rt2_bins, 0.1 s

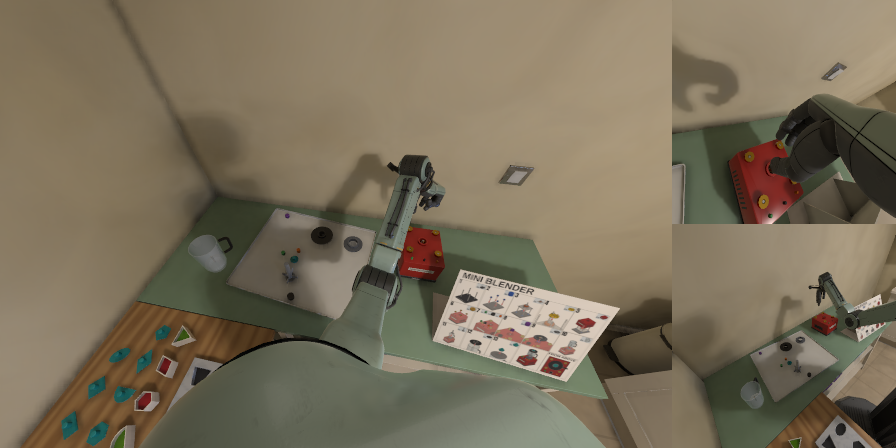R 473 -599 295, 0 0 -100, 2 -100 0, 31, tips 20 31 148, 31 81 149, 8 82 150, -14 48 79. Base. Head -29 49. Camera 98 -37 893, 57 -31 -76, -48 -88 0

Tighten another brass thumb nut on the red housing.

0 126 130 125 128 128 142 186 128 128 128 128 128 128 128 128 128 128 128 128 128 128 128 128 128
